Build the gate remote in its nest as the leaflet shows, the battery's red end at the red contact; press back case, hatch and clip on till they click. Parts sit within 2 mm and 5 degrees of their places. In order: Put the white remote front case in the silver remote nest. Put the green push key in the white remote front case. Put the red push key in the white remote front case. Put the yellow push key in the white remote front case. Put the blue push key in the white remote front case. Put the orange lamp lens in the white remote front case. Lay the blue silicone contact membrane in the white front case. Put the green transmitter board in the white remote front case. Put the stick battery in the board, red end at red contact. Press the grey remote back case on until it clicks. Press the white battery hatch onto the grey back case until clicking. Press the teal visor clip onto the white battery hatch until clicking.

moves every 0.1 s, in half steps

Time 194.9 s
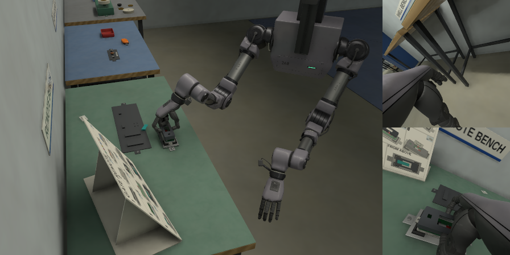C534 R476708546507598481401504485024t515520608i523574609m505545563r488543556l472540551e537705614 L580768495500600500540500592096t515512623i526395624m505394625r484394622l460398603e647713576

R500510500
R500510500
R500510500
R500508500
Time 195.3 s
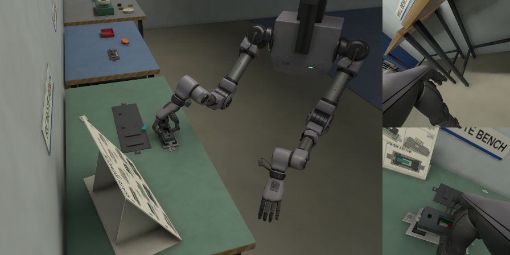C534 R476711546507598481401504485024t515520608i523574609m505545563r488543556l472540551e538706615 L580768495500600500540500592096t515512623i526395624m505394625r484394622l460398603e647713576

R500508500
hold
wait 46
Rt502505499i500496499
Rt501502500i500498500
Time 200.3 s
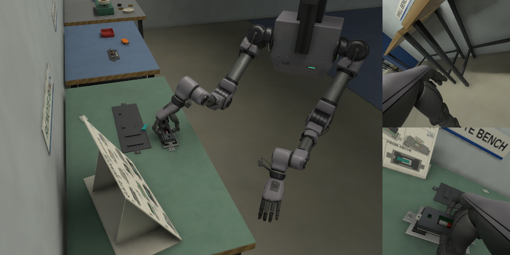C534 R476711546507598481401504485024t515520608i523574609m505545563r488543556l472540551e538706615 L580768495500600500540500592096t515512623i526395624m505394625r484394622l460398603e647713576

Rt499500500i500501500
Rt499499500
hold
Rt500499500i500501500
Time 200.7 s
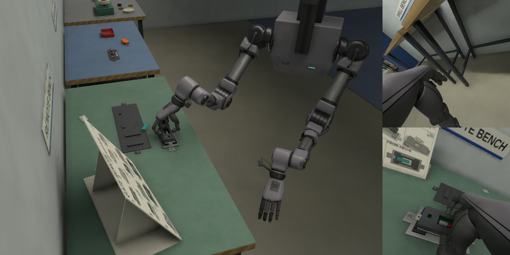C534 R476711546507598481401504485026t515519608i524575610m505545563r488543556l472540551e538706615 L580768495500600500540500592096t515512623i526395624m505394625r484394622l460398603e647713576

Rt500497500i500502500
Rt500495502i500505503
Ri500503503m500500502r500499502l500499501
Rt501497502m500499506r500499505l500499504
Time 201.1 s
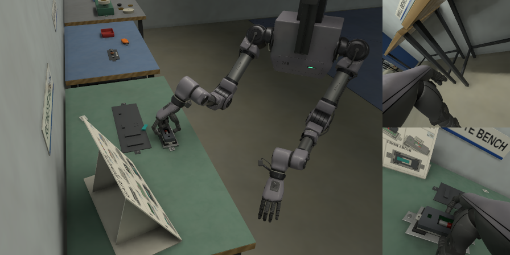C534 R476711546507598481401504485033t514514610i524580612m505545564r488542557l472540551e538706615 L580768495500600500540500592096t515512623i526395624m505394625r484394622l460398603e647713576

Rr500499505l500499505
R500498500m500500506r500499506l500499505
R500492500m500500506r500499505l500499504
R500478500r500499504l500499504
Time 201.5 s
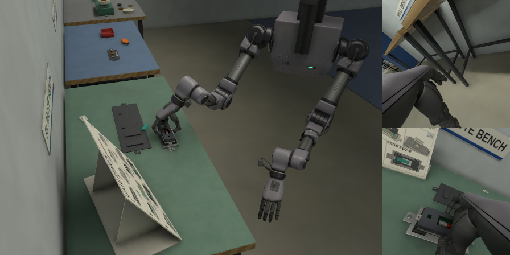C534 R476710546507598481401504485033t515513611i524579613m505544572r489541564l473538557e538706615 L580768495500600500540500592096t515512623i526395624m505394625r484394622l460398603e647713576

R498464500m500500503r500499503
R498470500502488500500
R498484498504470501500r500500501
R498494498505454505500
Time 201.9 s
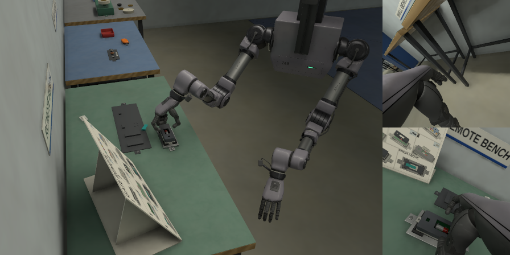C534 R475705546508598484404503471033t515513611i524579613m505544574r489540566l473538559e535704615 L580768495500600500540500592096t515512623i526395624m505394625r484394622l460398603e647713576

R500496498505442505500
R498496498505434507500
R495496497506432509500
R497500496506430509500
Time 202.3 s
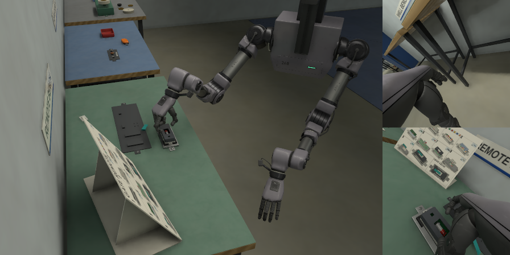C534 R475704546507599493429500430033t515513611i524579613m505544574r489540566l473538559e528702621 L580768495500600500540500592096t515512623i526395624m505394625r484394622l460398603e647713576

R497502496506428509500
R498504498505432507500
R498504498503436508500
R500504498503446506500
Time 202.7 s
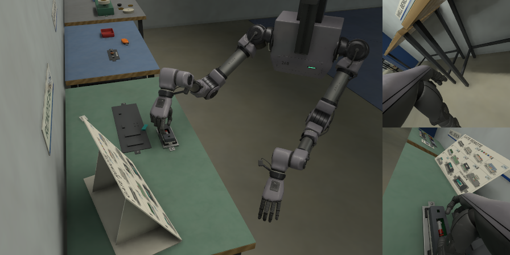C534 R474705546503600499471500404033t515513611i524579613m505544574r489540566l473538559e521697625 L580768495500600500540500592096t515512623i526395624m505394625r484394622l460398603e647713576

R500502498501454504500
R500504498501464504500
R500504500501472504500
R500508500500484502500
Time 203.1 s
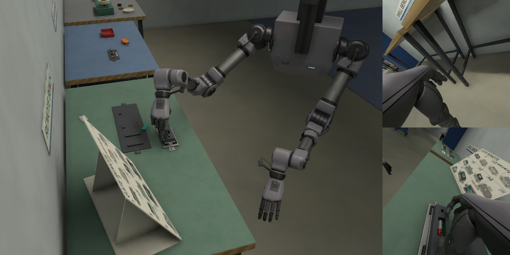C534 R474706545500600501495501400033t515513611i524579613m505544574r489540566l473538559e519694625 L580768495500600500540500592096t515512623i526395624m505394625r484394622l460398603e647713576

R500512500
R502512502
R502512502
R502514502
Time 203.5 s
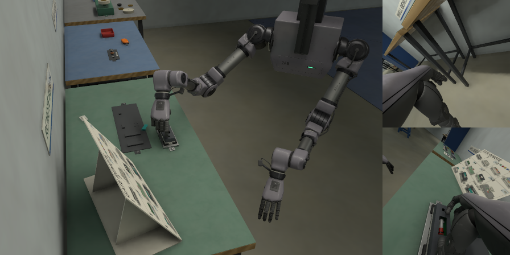C534 R474707545500600500496500400033t515513611i524579612m505544574r489540566l473538559e519695626 L580768495500600500540500592096t515512623i526395624m505394625r484394622l460398603e647713576

R503518504
R503522504i500501501
R503526504
R505530503t500500501
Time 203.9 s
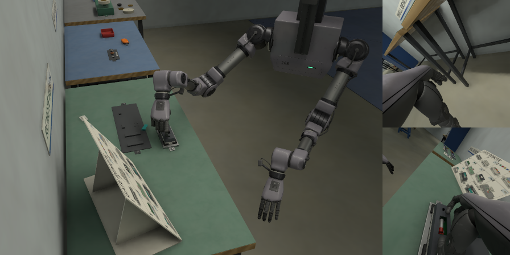C534 R474708545500600499497499400033t516513610i524579611m505544574r489540566l473538559e519695626 L580768495500600500540500592096t515512623i526395624m505394625r484394622l460398603e647713576

R505532505
R505534505t499500502
Rt499500503i500501503
hold
Ri500501504
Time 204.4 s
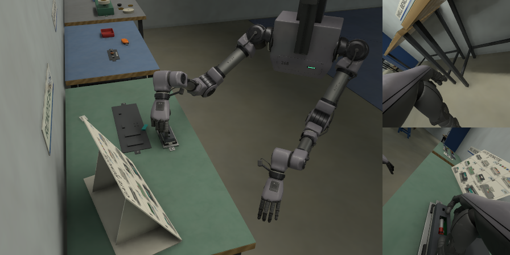C534 R474708545500600499496499400034t516513610i524579611m505544574r489540566l473538559e519695627 L579768494500600500540500592096t515512623i526395624m505394625r484394622l460398603e647713576

hold
Rt499503500i500499500
R505526505t500507499i500495499
R505516503t499510499i499492499
R503506504t500512500i499488500
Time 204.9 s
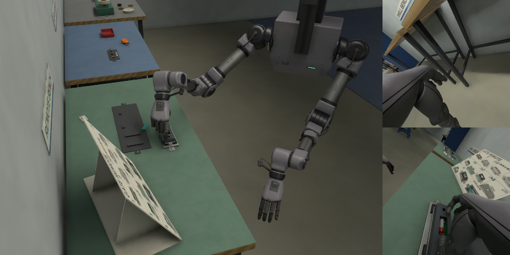C534 R474708545500600500496500400028t515517609i524577610m505544574r489540566l473538559e519695626 L580768494500600500540500592096t515512623i526395624m505394625r484394622l460398603e647713576

R501496504t500506500i499489500
R498486502i499495500
R498476498i500497500
R500472498t500501500
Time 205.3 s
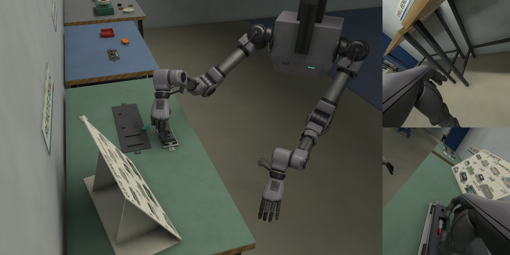C534 R474706546500600500496500400017t515524609i523567610m505544574r489540566l473538559e518694625 L580768495500600500540500592096t515512623i526395624m505394625r484394622l460398603e647713576

R500472500t500502500
R482480503498502500500t500501499i500497499
R457488507498506500500t501511496i499489495m500500498r500500498l500500498
R430492518494518501500t500502500i500501500m500500501r500500499l500499500
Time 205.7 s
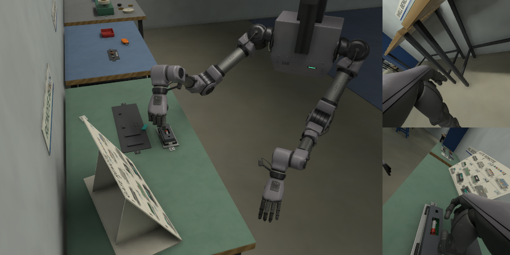C534 R470701546500600500494500400011t516527608i522562608m505544573r489540566l473538559e516690624 L580768495500600500540500592096t515512623i526395624m505394625r484394622l460398603e647713576

R414492530488532504500m500500501r500500501
R403496550485540509500r500500501l500500501
R399498563482542511500
R400498571482540511500
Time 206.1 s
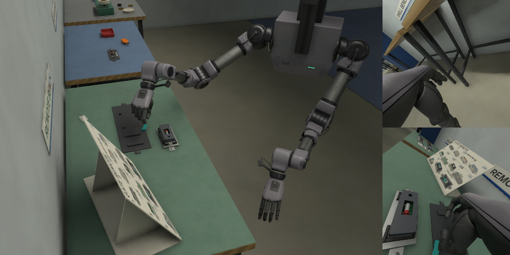C534 R450700555494599490468489406012t515527609i523566610m505544574r489540566l473538559e510688637 L580768495500600500540500592096t515512623i526395624m505394625r484394622l460398603e647713576

R405498575481538509500
R406500578481538509500
R408502582483538509500
R411502586485538509500
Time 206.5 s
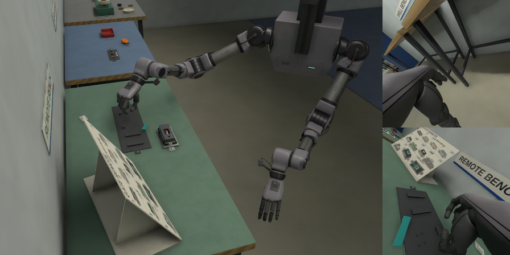C534 R429700572484597480445475421013t515527609i523566610m505544574r489540566l473538559e505683655 L580768495500600500540500592096t515512623i526395624m505394625r484394622l460398603e647713576

R415502585485536509500
R417504587487536506500
R417506589487536504500
R420506590488536504500
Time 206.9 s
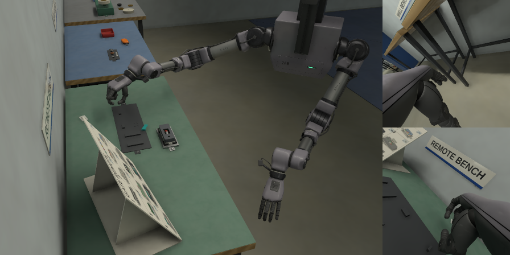C534 R411700590474594476427465441013t515527609i523566610m505544574r489540566l473538559e504677667 L580768495500600500540500592096t515512623i526395624m505394625r484394622l460398603e647713576

R422508594490538504500
R427508595492538503500
R429512597494538503500
R433514598494540503500
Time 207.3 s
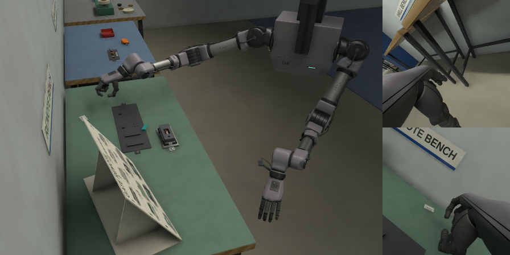C534 R394702611466592478415461465013t515527609i523566610m505544574r489540566l473538559e503674669 L580768495500600500540500592096t515512623i526395624m505394625r484394622l460398603e647713576

R437516600496542503500
R449518596498540502500
R460520588498536502500
R472520574501530504500
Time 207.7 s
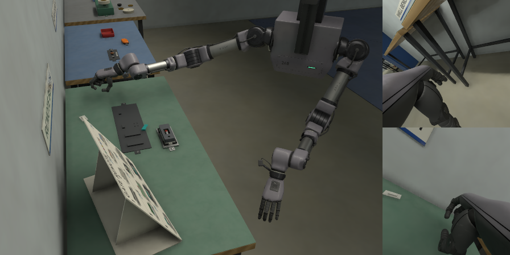C534 R382705632460591486409459492013t515527609i523566610m505544574r489540566l473538559e502675664 L580768495500600500540500592096t515512623i526395624m505394625r484394622l460398603e647713576

R485518557501524504500
R495518543500514502500
R498514535
R499508520502502500500
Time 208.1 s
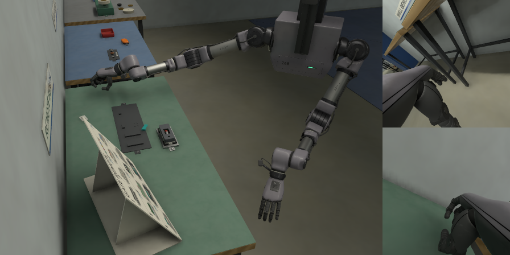C534 R380709642457590491410457502013t515527609i523566610m505544574r489540566l473538559e503675665 L580768495500600500540500592096t515512623i526395624m505394625r484394622l460398603e647713576

R499502508
hold
hold
hold
